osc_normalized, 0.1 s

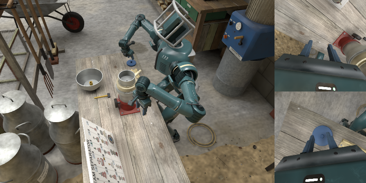R 260 -372 791, -35 -24 -91, -61 79 2, 40. L 370 370 990, 1 0 -100, 34 -94 1, 52. Base. Camera 564 994 1854, -18 -65 -74, -97 25 1

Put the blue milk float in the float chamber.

[0.000, 0.000, 0.000, 0.000, 0.000, 0.000, 0.27, 0.000, 0.000, 0.000, 0.000, 0.000, 0.000, 0.05, 0.000, 0.000, 0.000]
